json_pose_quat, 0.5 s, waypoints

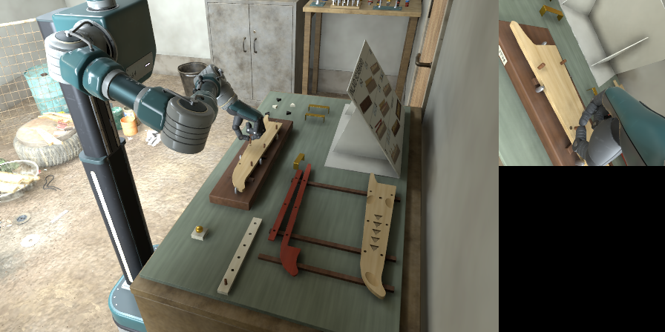R 405 81 73, 10 -23 -97, 91 41 0, 0, tips 18 37 106, 19 54 108, 6 45 65, -10 41 58, -22 41 53. Base. Camera 747 -844 700, -29 76 -59, 94 32 -4
{"arm": {"position": [0.405, 0.081, 0.073], "rotation": [0.105, 0.539, 0.833, -0.068], "gripper": 0.000, "thumb": [0.018, 0.037, 0.106], "index": [0.019, 0.054, 0.108], "middle": [0.006, 0.045, 0.065], "ring": [-0.010, 0.041, 0.058], "little": [-0.022, 0.041, 0.053]}, "base": [0.000, 0.000, 0.000]}

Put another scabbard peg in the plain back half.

{"arm": {"position": [0.404, 0.083, 0.070], "rotation": [0.113, 0.538, 0.832, -0.075], "thumb": [0.018, 0.041, 0.105], "index": [0.020, 0.050, 0.106], "middle": [0.006, 0.045, 0.064], "little": [-0.021, 0.041, 0.052]}}
